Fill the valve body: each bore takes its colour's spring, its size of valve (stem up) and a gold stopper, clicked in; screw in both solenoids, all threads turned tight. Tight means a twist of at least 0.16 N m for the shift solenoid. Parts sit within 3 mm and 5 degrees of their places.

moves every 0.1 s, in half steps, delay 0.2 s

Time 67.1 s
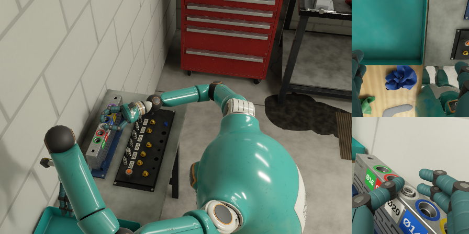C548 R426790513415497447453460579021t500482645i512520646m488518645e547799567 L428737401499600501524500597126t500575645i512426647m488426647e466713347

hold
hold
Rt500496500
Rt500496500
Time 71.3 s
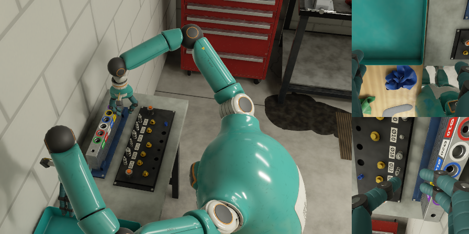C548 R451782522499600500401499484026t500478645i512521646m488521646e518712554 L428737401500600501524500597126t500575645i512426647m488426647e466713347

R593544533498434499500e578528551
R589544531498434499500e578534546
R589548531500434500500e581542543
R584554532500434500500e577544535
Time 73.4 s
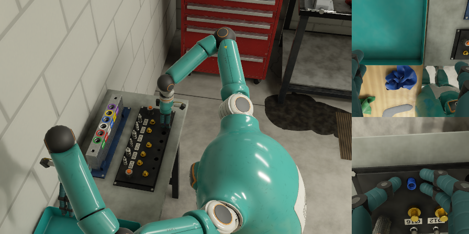C548 R489816535500600498481498402026t500478645i512521646m488521646e549729573 L428737401499600501524500597126t500575645i512426647m488426647e466713347

Rt500503501m500497501
Rt500506500m500493498
Rt500506499
Rt500507498m500493498
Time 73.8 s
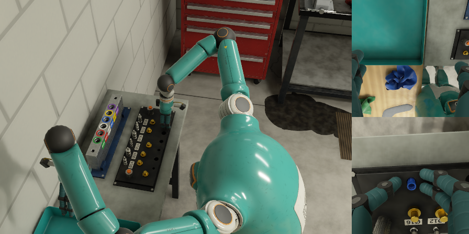C548 R489816536500600498481498402021t500482646i512521646m488517646e549729573 L428737401499600501524500597126t500575645i512426647m488426647e466713347

Rt500507498m500494498
Rt500506499m500495499
Rt500506499m500495498
Rt500505500m500494498
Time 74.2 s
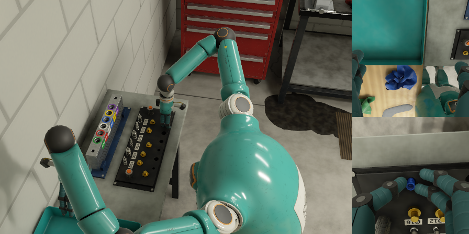C548 R489816536500600498481498402012t500488644i512521646m488513644e549729573 L428737401499600501524500597126t500575645i512426647m488426647e466713347

hold
Rt500505500
Rt500506499
hold
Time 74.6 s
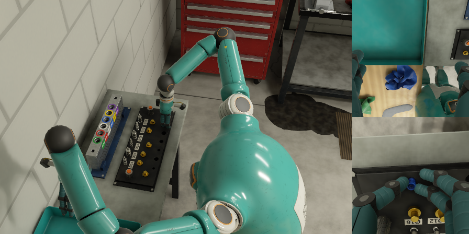C548 R489816536500600498481498402011t500489645i512521646m488513644e549729573 L428737401499600501524500597126t500575645i512426647m488426647e466713347

hold
R498478499
R495454498
R470436493
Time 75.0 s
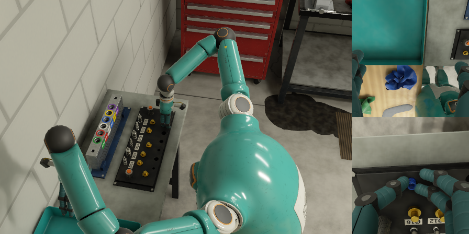C548 R489813535500600498481498402010t500490646i512521646m488513645e549729573 L428737401500600501524500597126t500575645i512426647m488426647e466713347

R444430488
R424436483
R412444480
R409452478
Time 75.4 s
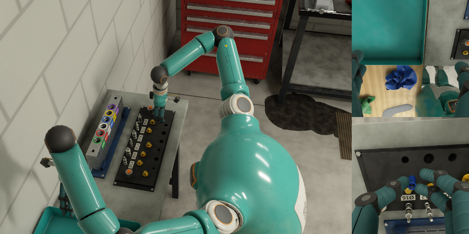C548 R479800533500600498481498402010t500490646i512521646m488513645e542724570 L428737401499600500524500597126t500575645i512426647m488426647e466713347

R407456478
R406460479
R402462478
R402468478
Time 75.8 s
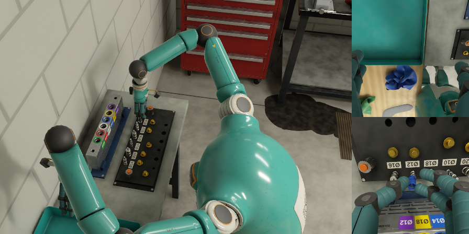C548 R456789528500600498481498402010t500490646i512521646m488513645e525719562 L428737401499600500524500597126t500575645i512426647m488426647e466713347

R402472480502500501500e420494444
R400476479e421496436
R404484479
R430508484
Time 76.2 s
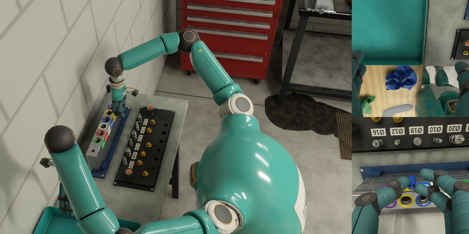C548 R434783523500600498481498402010t500490646i512521646m488513645e507718550 L428737401499600500524500597126t500575645i512426647m488426647e466713347

R459520493
R485518500
hold
R500500500
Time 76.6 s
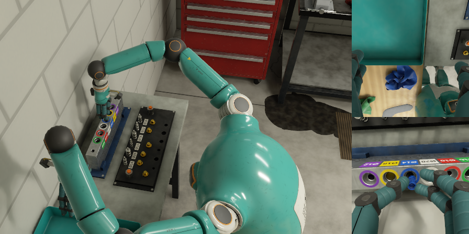C548 R427786522500600498481498402010t500490646i512521646m488513645e498721543 L428737401499600500524500597126t500575645i512426647m488426647e466713347

hold
hold
R501506503502500501500
R500514504504500500500
R501518503
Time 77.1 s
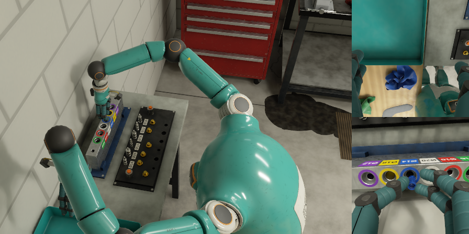C548 R427786522500600498481498402010t500490646i512521646m488513645e498721544 L428737401499600501524500597126t500575645i512426647m488426647e466713347

R500516500
R499514502
R500512500
R500508500
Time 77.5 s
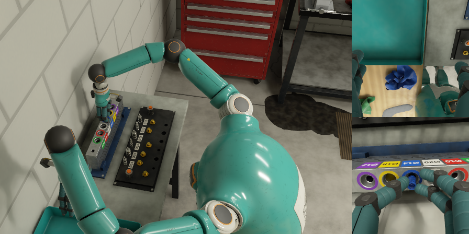C548 R427790522500600500481500402010t500490646i512521646m488513645e498723544 L428737401500600501524500597126t500575645i512426647m488426647e466713347

hold
hold
hold
Rt500503499m500497499
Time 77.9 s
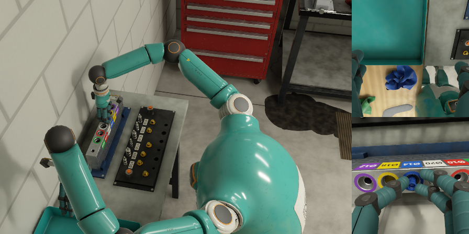C548 R427791522500600500481500402010t500490646i512521646m488513645e498723544 L428737401499600501524500597126t500575645i512426647m488426647e466713347

Rt500499500m500499500
Rt500498500i500502500m500501500
Rt500497500i500503500m500503500
Rt500497500i500504500m500504500
R501496498i500501500
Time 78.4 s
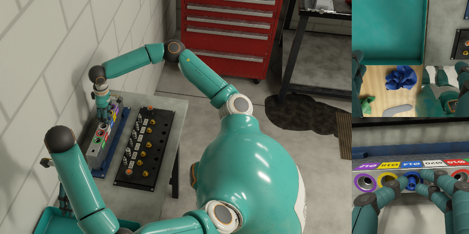C548 R427791522500600500481500402014t500488646i512523646m488515645e498723544 L428737401499600501524500597126t500575645i512426647m488426647e466713347

R502480496t500493500i500498500
R506466487i500496500m500500501
R522474457500504500500t500496499i500495500m500501501e510474493
R540492426500510500500m500501501e510470492
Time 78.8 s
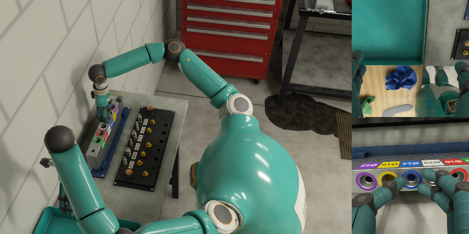C548 R427787521500600500481500402021t500482646i512522646m488518645e498722544 L428737401500600501524500597126t500575645i512426647m488426647e466713347

R549510410500512500500e509474491
R550524409498510499500e501482487
R548530410497510501500e495486482
R547536411497510501500e489492480
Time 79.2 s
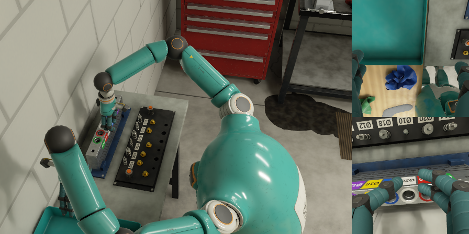C548 R438789501499600500473500404021t500480645i512519646m488518646e500716541 L428737401499600501524500597126t500575645i512426647m488426647e466713347

R544542417498510499500e485496476
R541546424498510499500e481496469
R529550450498512499500
R515542472497510501500
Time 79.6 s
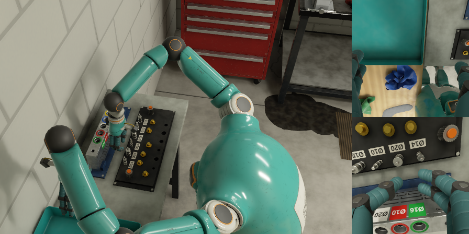C548 R447799484500600499466499406021t500480645i512519646m488518646e497715536 L428737401500600500524500597126t500575645i512426647m488426647e466713347

R505528489
R501510498498502499500
hold
hold
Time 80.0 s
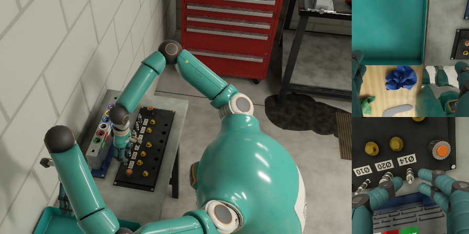C548 R448804482499600498462498407021t500480645i512519646m488518646e494716534 L428737401499600501524500597126t500575645i512426647m488426647e466713347

hold
hold
R499516502
R501532503
R501538503
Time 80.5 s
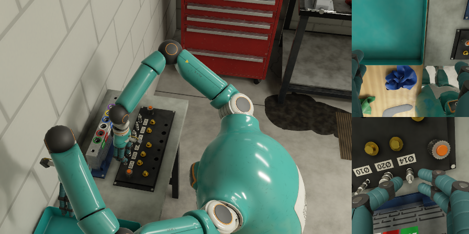C548 R448805482499600498462498407021t500480645i512519646m488518646e494717534 L428737401499600501524500597126t500575645i512426647m488426647e466713347

R501534503
R500520500
hold
R500500500
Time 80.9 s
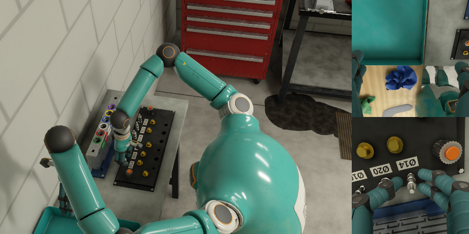C548 R448811482499600498462498407021t500480645i512519646m488518646e492720535 L428737401500600501524500597126t500575645i512426647m488426647e466713347

hold
Rt500503501m500497500
Rt500506499m500493498
Rt500507499
Rt500508498m500493498
Rt500507498m500494498
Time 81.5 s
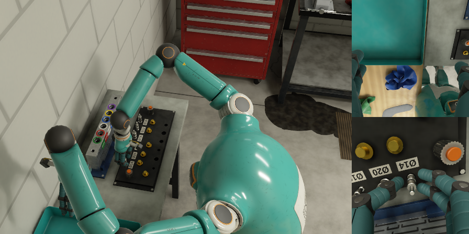C548 R448811482499600498462498407015t500484645i512519646m488514645e492720535 L428737401499600501524500597126t500575645i512426647m488426647e466713347

Rt500507498m500494497
hold
hold
hold
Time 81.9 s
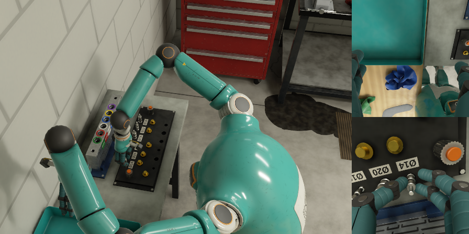C548 R448811482499600498462498407010t500489644i512519646m488513645e492720535 L428737401499600501524500597126t500575645i512426647m488426647e466713347

hold
R500480500
R498458504e513476499
R488438521500496500500
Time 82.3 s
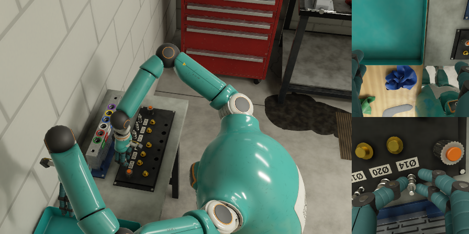C548 R448811482500600498462498407010t500489644i512519646m488513644e493720535 L428737401500600501524500597126t500575645i512426647m488426647e466713347

R477428542500492500500
R467428558500492500500
R462434569500492500500
R462440570500492500500e519492517
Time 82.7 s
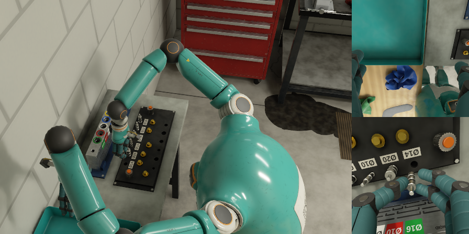C548 R445797488499600498466498406010t500489644i512519646m488513644e498716539 L428737401499600501524500597126t500575645i512426647m488426647e466713347

R461444572502492501500
R458446573502490501500
R456452577501490498500
R456464579500492500500
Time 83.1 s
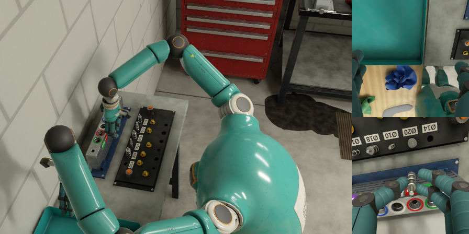C548 R435783506499600498473498404010t500489644i512519646m488513644e501715542 L428737401499600501524500597126t500575645i512426647m488426647e466713347

R459480576502492501500
R472506553502492501500e490512498
R487526525500492500500
R495522506500494500500
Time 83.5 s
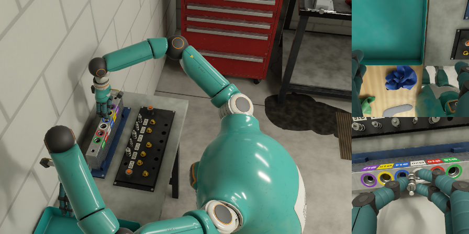C548 R427778521500600498479498402010t500489644i512519646m488513644e499718543 L428737401499600501524500597126t500575645i512426647m488426647e466713347

R499510502502498501500
hold
hold
hold
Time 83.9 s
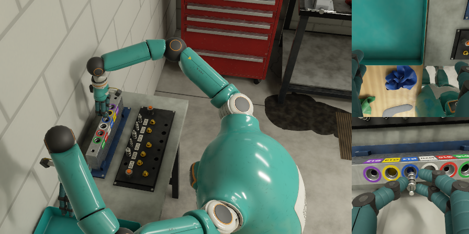C548 R427781522500600498481498402010t500489644i512519646m488513644e499720543 L428737401500600501524500597126t500575645i512426647m488426647e466713347

R500506500503500499500
R500514500505500498500
R501520498505500498500
R500520500
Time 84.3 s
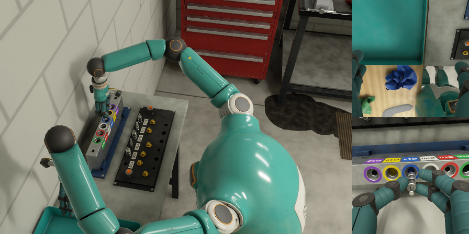C548 R427783522500600500481500402010t500489644i512519646m488513644e498720542 L428737401499600501524500597126t500575645i512426647m488426647e466713347

R500520500
R502520501
R502522501
R500522500
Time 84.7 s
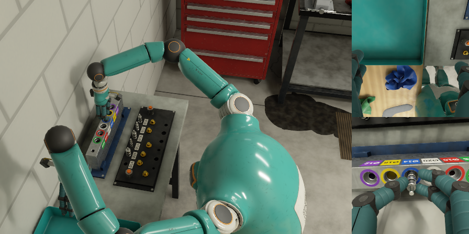C548 R427787522501600501481501402010t500489644i512519646m488513644e498722543 L428737401499600501524500597126t500575645i512426647m488426647e466713347

R500514500
hold
R500500500
hold
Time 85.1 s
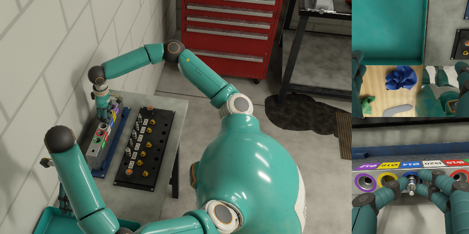C548 R427790522500600501481501402010t500489644i512519646m488513644e497723543 L428737401499600501524500597126t500575645i512426647m488426647e466713347

Rt500504499m500495498
Rt500501499m500498499
Rt500499500i500501500m500501500
Rt500498500i500503500m500502500
Rt500497500i500504500m500503500
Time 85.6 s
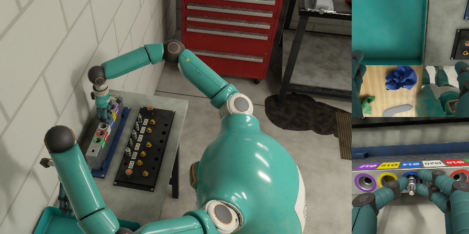C548 R427790522501600501481501402012t500488645i512519646m488515645e497723543 L428737401499600501524500597126t500575645i512426647m488426647e466713347

Rt500496500i500505500m500504500
R501498498t500492500i500502500m500504501
R504480495t500492500i500499500m500504501
R510464487m500503501
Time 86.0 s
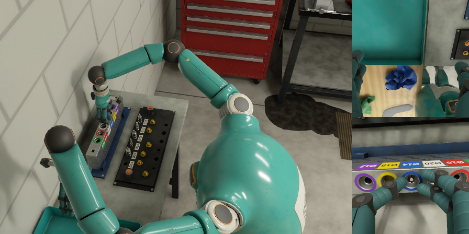C548 R427790522501600501481501402022t500482645i512523646m488519645e497723543 L428737401500600501524500597126t500575645i512426647m488426647e466713347

R534476458499506502500t500497501m500502501e519470502
R557502432497510501500e526466505
R569524421497512501500m500501501
R567534420497514501500
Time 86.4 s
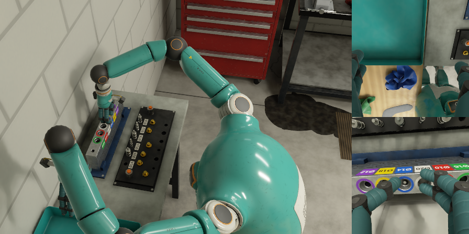C548 R434787513500600501477501403027t500477645i512522646m488521646e501717544 L428737401500600501524500597126t500575645i512426647m488426647e466713347

R565550424498514499500
R557556432498514499500
R541556453497514501500e491502491
R522550475496512500500e490506493
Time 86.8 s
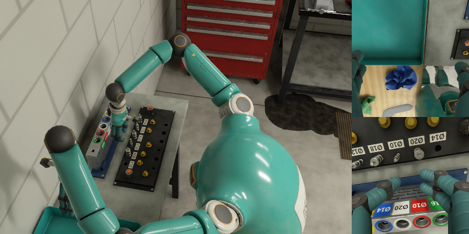C548 R448796497499600500468500405027t500477646i512522646m488522647e502716544 L428737401500600501524500597126t500575645i512426647m488426647e466713347

R509528491e492506494
R502512496498502499500e495506498
R500500500e499504502
hold
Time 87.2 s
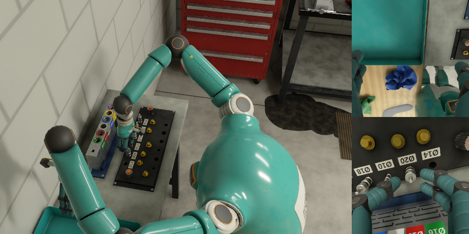C548 R451804494499600498462498407027t500477646i512522646m488522647e501717543 L428737401500600500524500597126t500575645i512426647m488426647e466713347

hold
hold
hold
hold
